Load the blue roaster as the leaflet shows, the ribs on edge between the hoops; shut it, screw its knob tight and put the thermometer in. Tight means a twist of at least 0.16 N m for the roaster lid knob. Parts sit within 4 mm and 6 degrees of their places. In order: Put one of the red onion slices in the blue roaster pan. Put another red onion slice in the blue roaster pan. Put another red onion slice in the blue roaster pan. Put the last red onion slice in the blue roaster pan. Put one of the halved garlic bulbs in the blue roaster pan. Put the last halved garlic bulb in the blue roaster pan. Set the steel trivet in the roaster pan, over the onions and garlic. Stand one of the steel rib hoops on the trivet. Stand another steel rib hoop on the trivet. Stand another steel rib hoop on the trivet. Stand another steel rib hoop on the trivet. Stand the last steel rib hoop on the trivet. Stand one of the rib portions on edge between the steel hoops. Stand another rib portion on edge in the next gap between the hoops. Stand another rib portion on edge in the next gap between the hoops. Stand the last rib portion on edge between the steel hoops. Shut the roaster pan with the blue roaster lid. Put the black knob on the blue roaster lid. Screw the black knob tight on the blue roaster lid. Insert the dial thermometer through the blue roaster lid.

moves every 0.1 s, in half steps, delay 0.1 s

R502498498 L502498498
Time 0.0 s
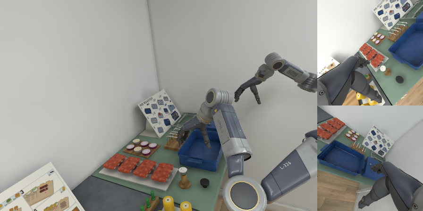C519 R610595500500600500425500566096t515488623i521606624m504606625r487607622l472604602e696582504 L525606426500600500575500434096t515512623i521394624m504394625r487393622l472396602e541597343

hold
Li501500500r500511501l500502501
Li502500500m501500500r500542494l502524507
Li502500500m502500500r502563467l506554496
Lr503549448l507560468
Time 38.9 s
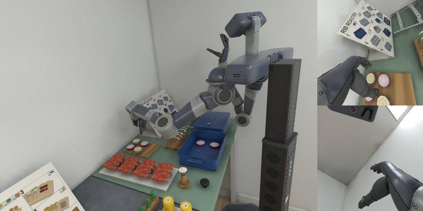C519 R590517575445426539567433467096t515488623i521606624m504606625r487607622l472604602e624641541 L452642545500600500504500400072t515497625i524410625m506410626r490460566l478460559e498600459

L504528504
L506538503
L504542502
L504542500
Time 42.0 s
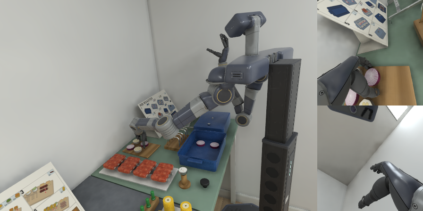C519 R589517576445426539567433467096t515488623i521606624m504606625r487607622l472604602e624641541 L452669546500600500504500400072t515497625i524410625m506410626r490460566l478460559e497600461

hold
Lt500498500i500503500m500503500
Lt500496500i500505500m500505500
Lm500505500
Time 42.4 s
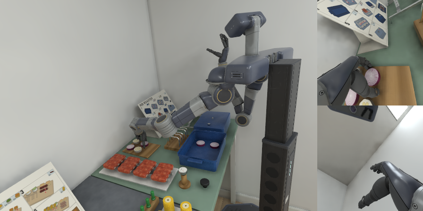C519 R589517576445426539567433467096t515488623i521606624m504606625r487607622l472604602e624641541 L452669546500600500504500400068t515495625i524412625m506412626r490460566l478460559e497599461

Lt500496500i500505500m500505500
Lt500496500i500505500m500505500
Li500505500m500505500
Lt500496500i500505500m500505500
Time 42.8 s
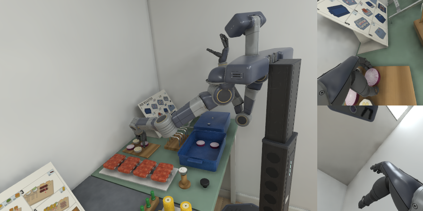C519 R589517576445426539567433467096t515488623i521606624m504606625r487607622l472604602e624641541 L452669546500600500504500400057t515490625i524418625m506419626r490460566l478460559e497600461

Lt500496500i500505500m500506500
Lt500501500i500505500m500506500
Lt500496500i499502500m500502499
Lt500489499i499503499m500503498r500500498l501500498
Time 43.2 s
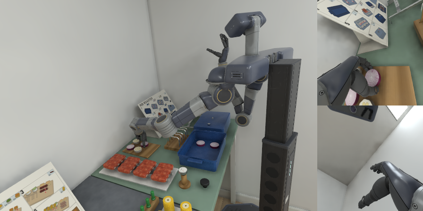C519 R590517576445426539567433467096t515488623i521606624m504606625r487607622l472604602e624641541 L452669546500600500504500400054t515491625i524423626m506423626r490460566l478460559e497600461

Lt501482498i499504499m500504498r500500497
L502496500t501484498i500505499r500500497l501500497
L504480500t501485498i500508499m500508498r500500497
L504462500i499509499m500509498r500500497l500500498
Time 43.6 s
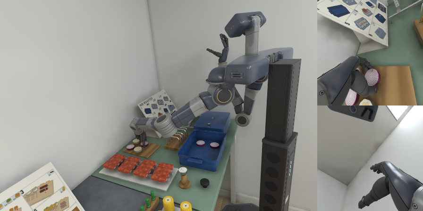C519 R589517576445426540566433467096t515488623i521606624m504606625r487607622l472604602e624641541 L452667546500600500504500400051t516487624i524421625m506422625r490460562l479460556e497599461

L509452495500502500500r500500497l500500498
L513448491500504500500r500500497l500499498
L520446486500508500500e493472475
L528446483500510500500t500485498m500507499r500499498l500499498
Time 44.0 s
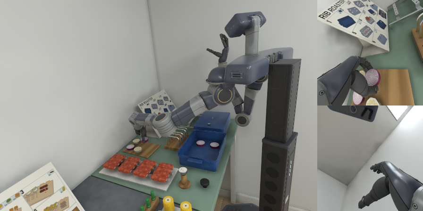C519 R589517576445426539567433467096t515488623i521606624m504606625r487607622l472604602e624641541 L454657544500600500501500400050t516487624i524422625m506423625r491460559l479460554e496594456

L535446477500512500500
L543448470500516500500
L552460465500520500500r499499498l500499498
L556472460500522498500e511490457
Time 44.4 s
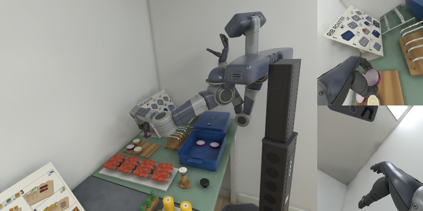C519 R589517576445426539567433467096t515488623i521606624m504606625r487607622l472604602e623641541 L463646538499600500489500401050t515487624i524422625m506422625r490459557l478459552e497590446

L563484454500524498500
L569494451500528500500m500508498r500498499
L578498446500530500500e527508449
L585498440498532498500e529504449
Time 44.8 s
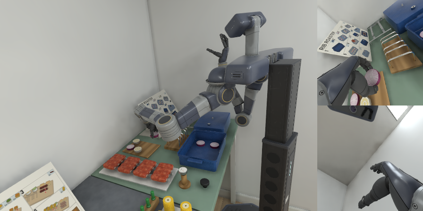C519 R589517576445426539567433467096t515488623i521606624m504606625r487607622l472604602e623641541 L478644527499600501469500405050t515487624i524422625m506423625r490457556l478458551e502591434

L587498439498534498500e531506451
L587500439500534500500e535506451
L587500439500534500500e537504454
L587500439498534498500e537502456
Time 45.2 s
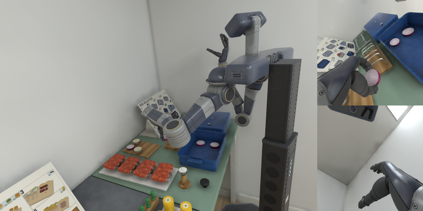C519 R590517576446426539567433467096t515488623i521606624m504606625r487607622l472604602e624641541 L497644513499600501445500416050t515487624i524422625m506423625r490457555l478458551e510592422

L587500439498534498500e539500456
L587498439500534498500e541498458
L585498438500534498500e542496460
L583500440498532500500e542496464
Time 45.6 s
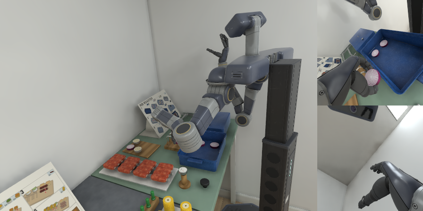C519 R589517576445426539567433467096t515488623i521606624m504606625r487607622l472604602e623641541 L515644499500600501426501433050t515487624i524422625m506423625r490457555l478458551e520592412

L572508449498528500500e535494471
L554516461498522498500
L533528477498512498500
L515542491500504500500
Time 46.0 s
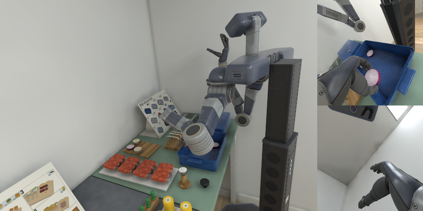C519 R590517576445426539567433467096t515488623i521606624m504606625r487607622l472604602e624641541 L527648490500600500416500446050t515487624i524422625m506423625r490457555l478458551e527592408

L506552499
L502554500
L502546498
L502536498
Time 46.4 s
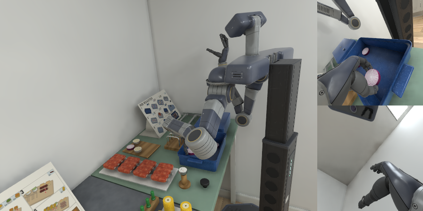C519 R589517576445426540567433467096t515488623i521606624m504606625r487607622l472604602e623641541 L528660490500600500416500446050t515487624i524422625m506423625r490457555l478458551e529597408

L502520500
L504504500
hold
hold
L502514500e486486503
